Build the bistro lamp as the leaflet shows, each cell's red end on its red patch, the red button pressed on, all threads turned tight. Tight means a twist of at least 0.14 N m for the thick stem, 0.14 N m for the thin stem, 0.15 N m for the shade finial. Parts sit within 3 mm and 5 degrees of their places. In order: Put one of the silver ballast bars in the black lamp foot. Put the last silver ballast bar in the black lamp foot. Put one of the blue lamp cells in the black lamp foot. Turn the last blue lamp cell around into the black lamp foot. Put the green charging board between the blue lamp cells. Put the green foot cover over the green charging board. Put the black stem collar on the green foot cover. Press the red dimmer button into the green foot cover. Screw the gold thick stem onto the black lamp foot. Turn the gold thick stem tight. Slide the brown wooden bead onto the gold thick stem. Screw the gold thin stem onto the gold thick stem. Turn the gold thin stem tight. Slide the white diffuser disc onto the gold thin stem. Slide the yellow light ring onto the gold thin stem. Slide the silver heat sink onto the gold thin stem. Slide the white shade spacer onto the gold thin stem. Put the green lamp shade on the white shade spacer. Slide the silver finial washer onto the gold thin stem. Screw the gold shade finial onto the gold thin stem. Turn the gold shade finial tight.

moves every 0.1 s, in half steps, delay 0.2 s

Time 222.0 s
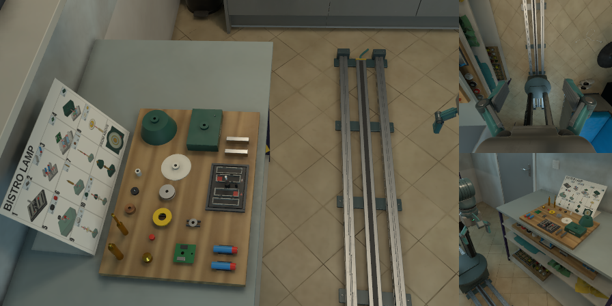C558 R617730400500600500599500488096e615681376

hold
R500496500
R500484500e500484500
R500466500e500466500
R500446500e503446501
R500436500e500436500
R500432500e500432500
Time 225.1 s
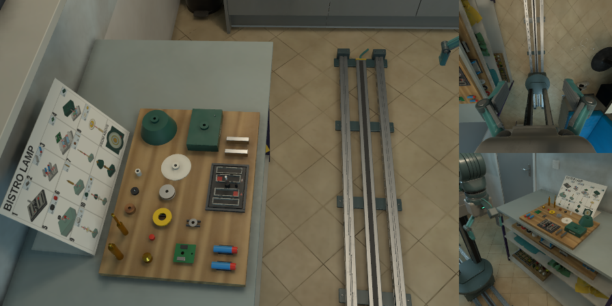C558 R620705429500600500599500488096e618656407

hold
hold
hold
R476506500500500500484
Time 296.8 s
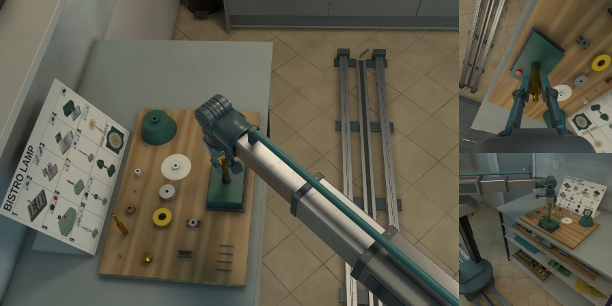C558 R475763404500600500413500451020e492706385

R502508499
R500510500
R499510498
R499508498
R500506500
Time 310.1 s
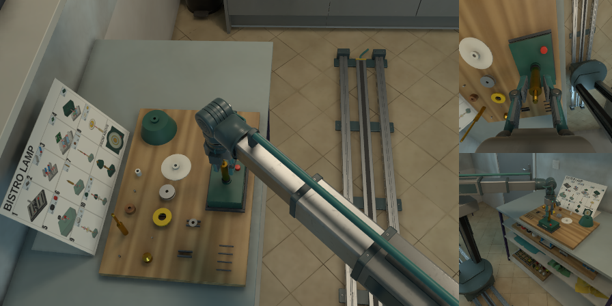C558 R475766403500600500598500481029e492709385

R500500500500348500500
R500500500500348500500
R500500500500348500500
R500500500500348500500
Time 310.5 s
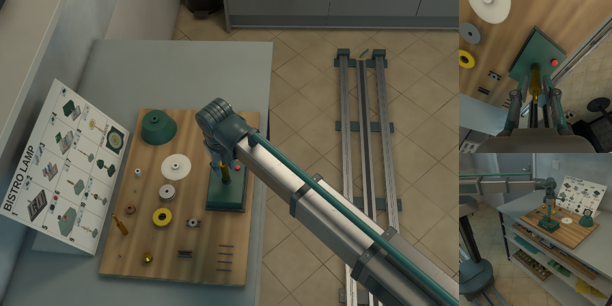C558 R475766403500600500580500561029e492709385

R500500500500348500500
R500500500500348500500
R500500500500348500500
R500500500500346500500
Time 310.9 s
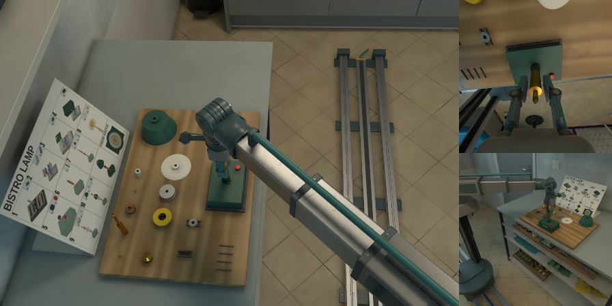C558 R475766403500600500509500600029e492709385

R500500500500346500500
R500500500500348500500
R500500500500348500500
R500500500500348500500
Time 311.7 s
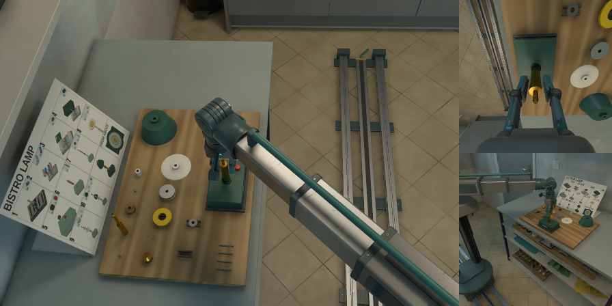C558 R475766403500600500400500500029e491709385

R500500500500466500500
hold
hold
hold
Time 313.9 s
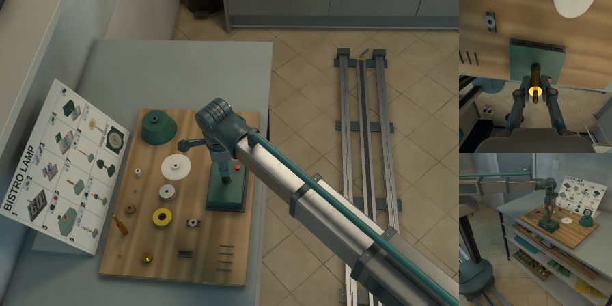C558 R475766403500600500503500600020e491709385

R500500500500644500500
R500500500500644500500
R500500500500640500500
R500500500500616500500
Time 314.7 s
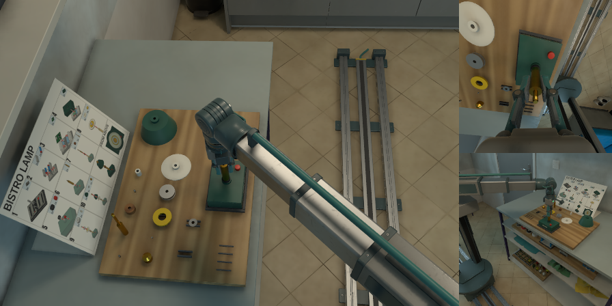C558 R475766403500600500600500508020e492709385

R500500500500546500510
R500500500500536500509
R500500500500526500500
hold
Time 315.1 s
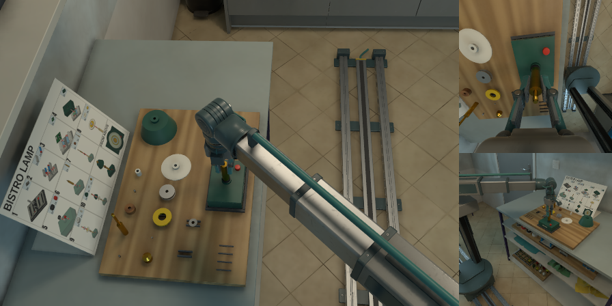C558 R475766403500600500598500479021e492709385

R500500500500508500500
hold
hold
hold
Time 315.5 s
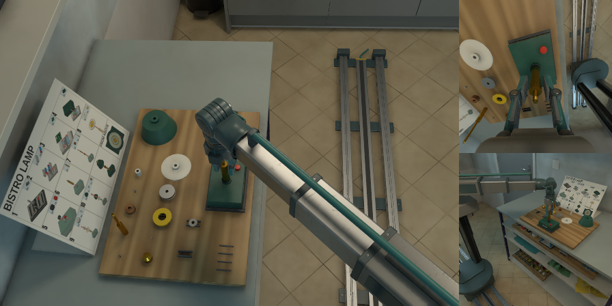C558 R475766403500600500595500468029e492709385

hold
hold
R500500500500456500500
R500500500500412500500
R500500500500376500500
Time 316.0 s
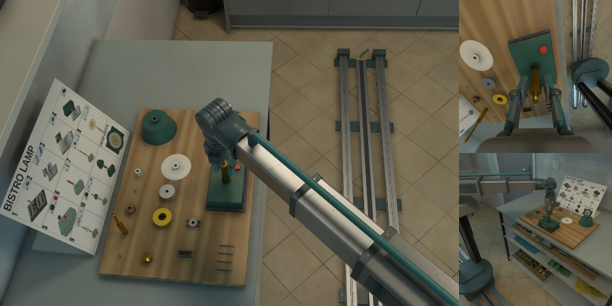C558 R475766403500600500595500468029e492709385

R500500500500362500500
R500500500500358500500
R500500500500356500500
R500500500500356500500
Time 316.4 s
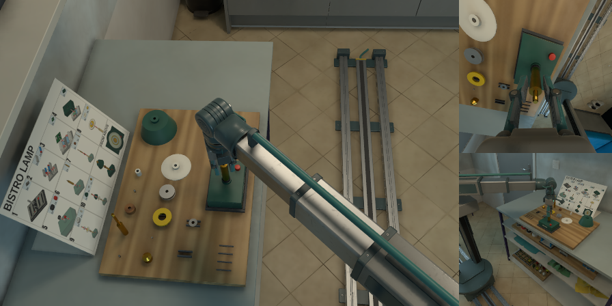C558 R475766403500600500595500531029e492709385

R500500500500356500500
R500500500500356500500
R500500500500354500500
R500500500500354500500
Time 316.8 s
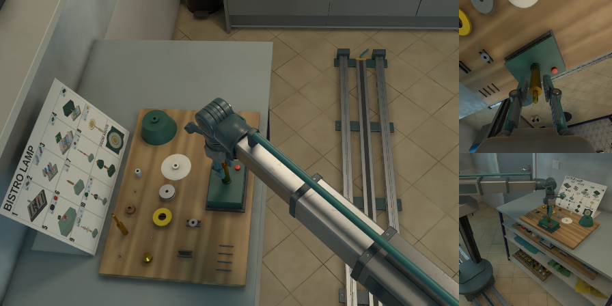C558 R475766403500600500546500589029e492709385

R500500500500354500500
R500500500500356500500
R500500500500356500500
R500500500500356500500
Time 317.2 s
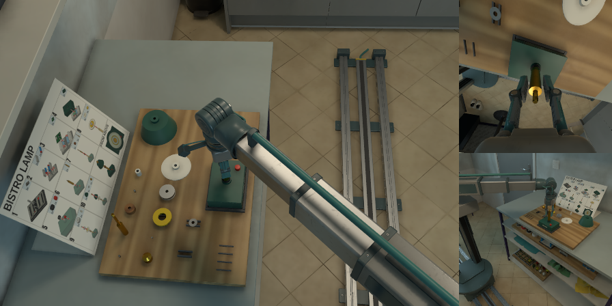C558 R475766403500600500468500595029e492709385

R500500500500356500500
R500500500500356500500
R500500500500354500500
R500500500500354500500
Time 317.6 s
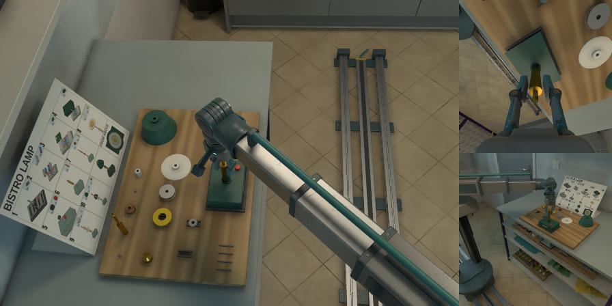C558 R475766403500600500411500545029e491709385

R500500500500362500481
R500500500500396500500
R500500500500434500500
hold
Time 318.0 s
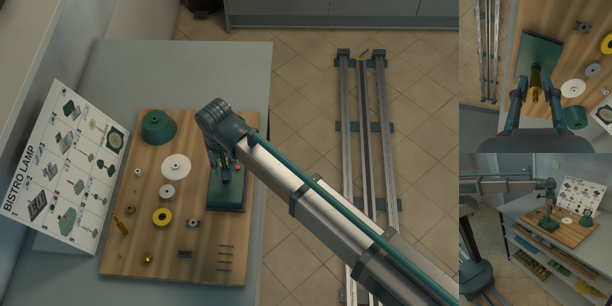C558 R475766403500600500405500470025e491709385

R500500500500486500500
hold
hold
hold
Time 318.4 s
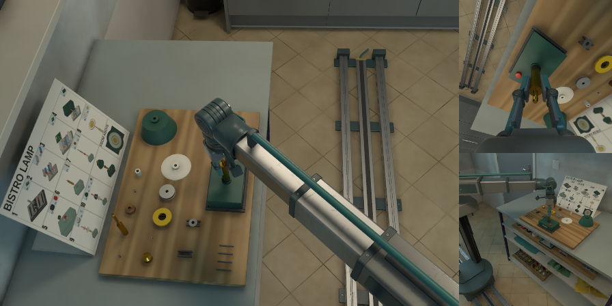C558 R475766403500600500413500451020e491709385

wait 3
R500500500500546500500
R500500500500592500500
R500500500501630502500
R500500500501646502500
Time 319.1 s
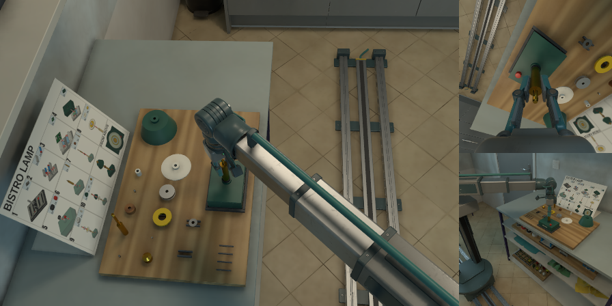C558 R475766403500600500411500454020e491709385

R500500500501650502500
R500500500500652500500
R500500500500652500500
R500500500500654500500
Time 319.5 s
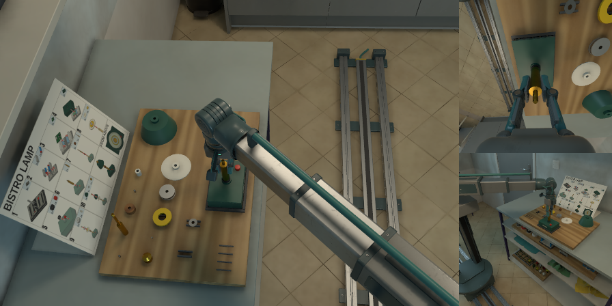C558 R475766403500600500403500526020e491709385

R500500500500654500500
R500500500500654500500
R500500500500652500500
R500500500500652500500
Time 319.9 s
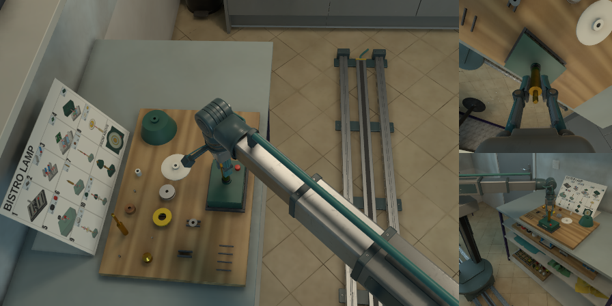C558 R475766403500600500454500589020e491709385

R500500500500652500500
R500500500500652500500
R500500500500652500500
R500500500500654500500
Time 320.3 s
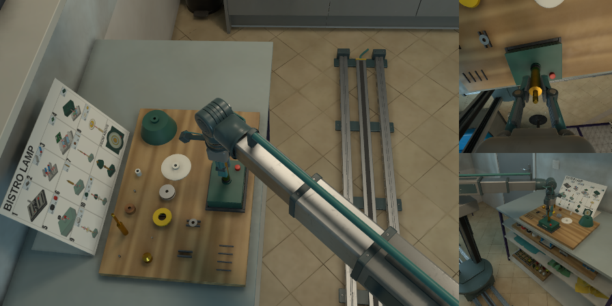C558 R475766403500600500534500594020e491709385

R500500500500654500500
R500500500500654500500
R500500500500652500500
R500500500500652500500
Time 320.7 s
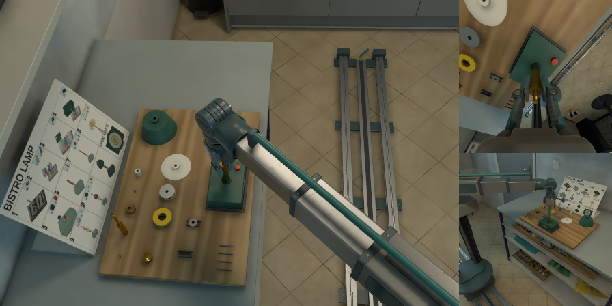C558 R475766403500600500593500538020e492709385

R500500500500652500500
R500500500500652500500
R500500500500654500500
R500500500500654500500
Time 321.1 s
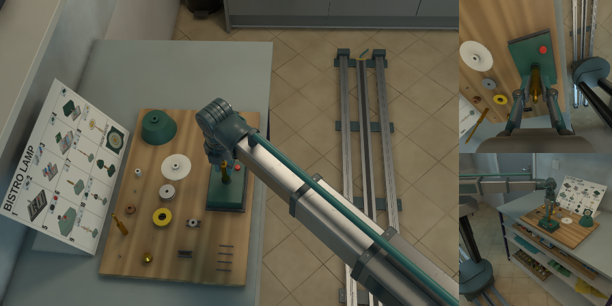C558 R475766403500600500590500457020e492709385

R500500500500654500500
R500500500500652500500
R500500500500652500500
R500500500500646500510
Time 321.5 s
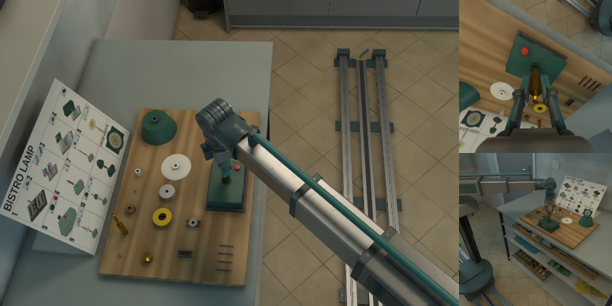C558 R475766403500600500529500404020e492709385

R500500500500612500509
R500500500500570500500
hold
hold
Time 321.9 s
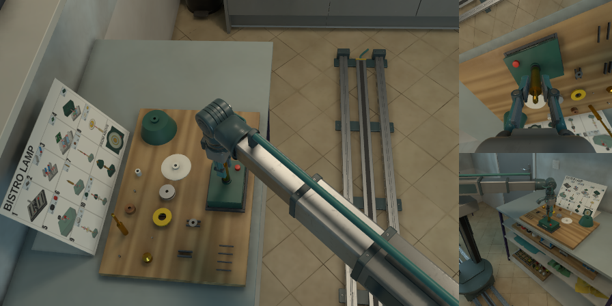C558 R475766403500600500453500412028e492709385

R500500500500504500500
hold
hold
hold
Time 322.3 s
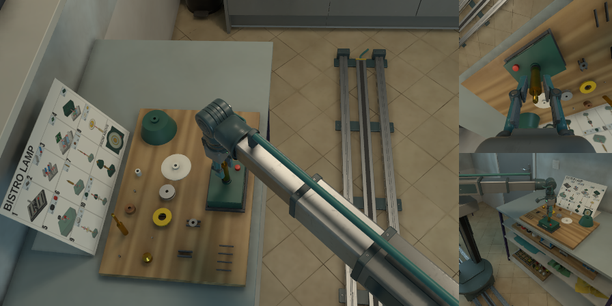C558 R475766403500600500441500419029e492709385

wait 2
R500500500500454500500
R500500500500408500500
R500500500500370500500
R500500500500356500500
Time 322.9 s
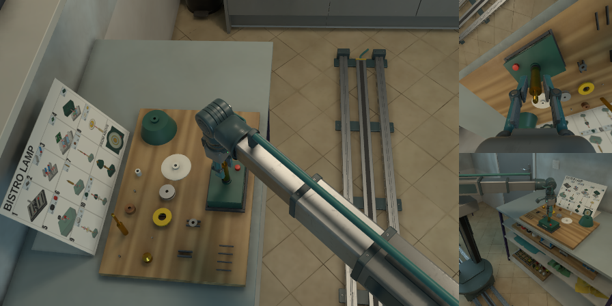C558 R475766403500600500450500414029e492709385

R500500500500350500500
R500500500500348500500
R500500500500348500500
R500500500500348500500
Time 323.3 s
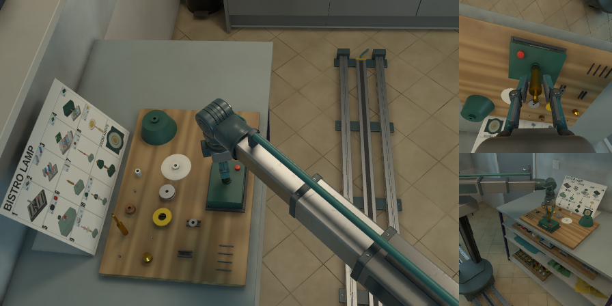C558 R475766403500600500524500403029e492709385

R500500500500348500500
R500500500500346500500
R500500500500346500500
R500500500502346499500
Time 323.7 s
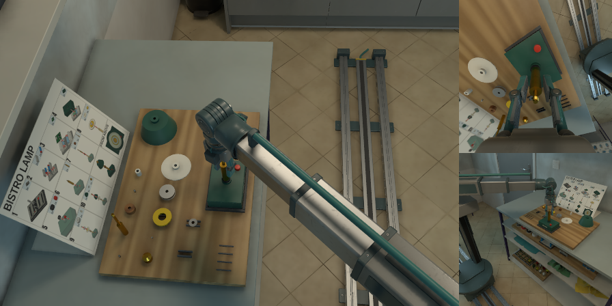C558 R475766403500600500588500452029e492709385

R500500500502348499500
R500500500500348500500
R500500500500348500500
R500500500500348500500
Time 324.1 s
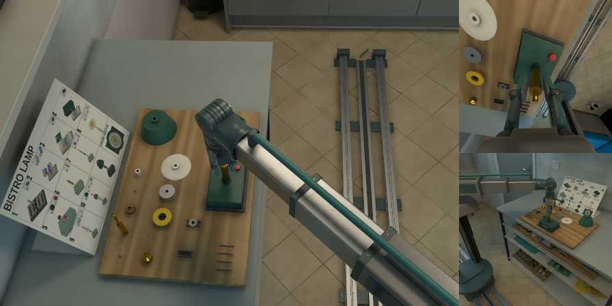C558 R475766403500600500594500533029e492709385

R500500500500348500500
R500500500500348500500
R500500500500348500500
R500500500500346500500
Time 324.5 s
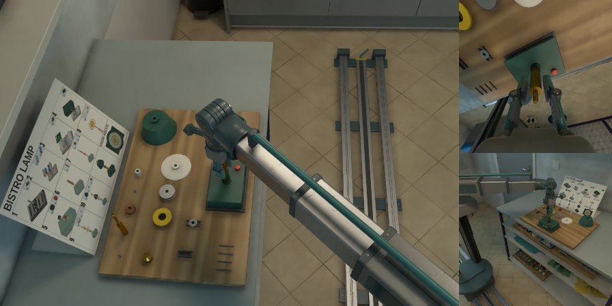C558 R475766403500600500539500592029e492709385

R500500500500346500500
R500500500500346500500
R500500500500348500500
R500500500500348500500
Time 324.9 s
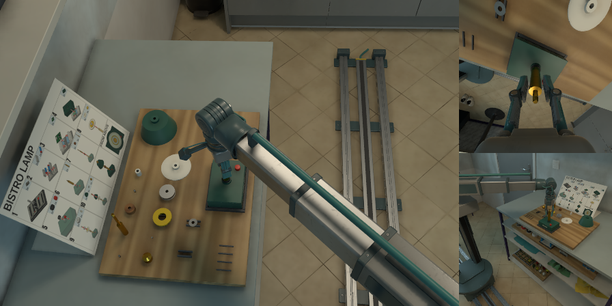C558 R475766403500600500458500591029e492709385

R500500500500348500500
R500500500500348500500
R500500500500348500500
R500500500501354502481
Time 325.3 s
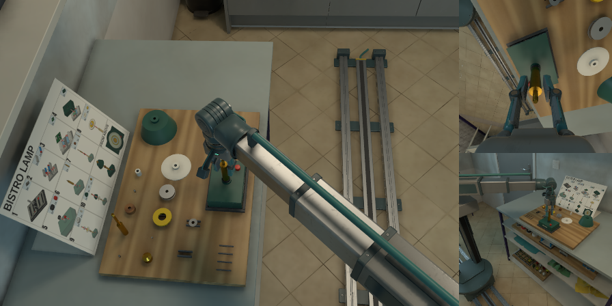C558 R475766403500600500405500530029e491709385

R500500500501388502500
R500500500500430500500
R500500500500466500500
hold
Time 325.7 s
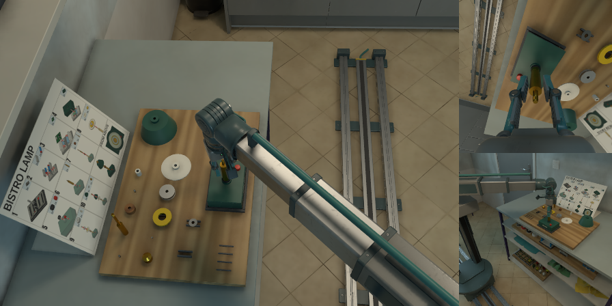C558 R475766403500600500409500459025e492709385

hold
hold
hold
hold
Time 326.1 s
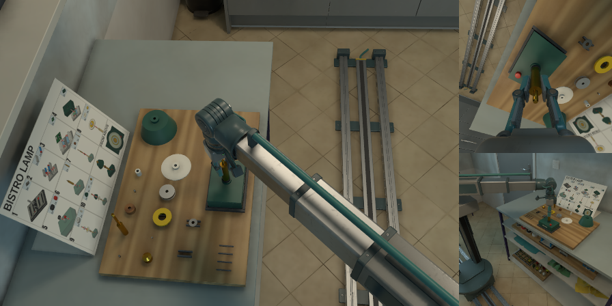C558 R475766403500600500413500451020e492709385

hold
R500500500500546500500
R500500500500592500500
R500500500500630500500
R500500500500646500500
R500500500500650500500
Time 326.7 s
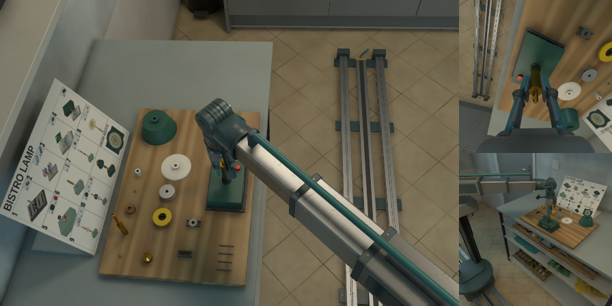C558 R475766403500600500403500476020e492709385

R500500500500652500500
R500500500500652500500
R500500500500654500500
R500500500500654500500
